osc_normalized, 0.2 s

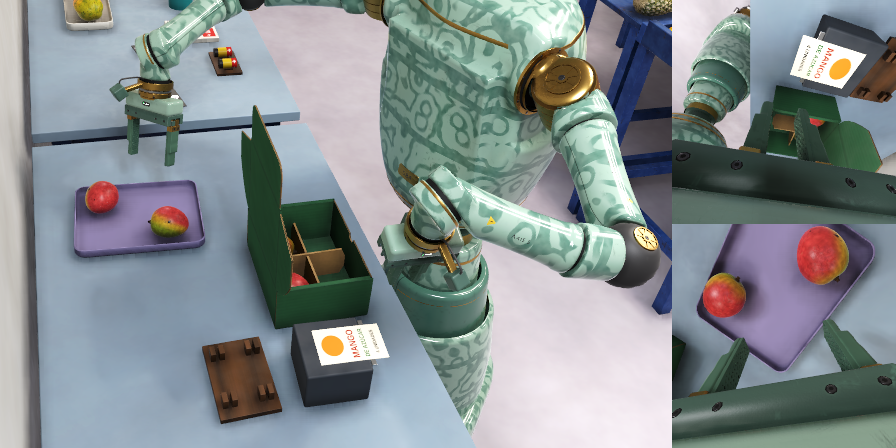R 550 -338 917, 23 22 -95, 42 -90 -11, 85. L 417 290 1026, -11 -32 -94, 94 -34 0, 26. Base. Camera 1072 905 1822, -50 -60 -62, -81 58 9

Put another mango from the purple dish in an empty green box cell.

[0.281, -0.132, 0.000, -0.032, -0.099, 0.200, -0.55, 0.000, 0.000, 0.000, 0.000, 0.000, 0.000, 0.52, 0.000, 0.000, 0.000]
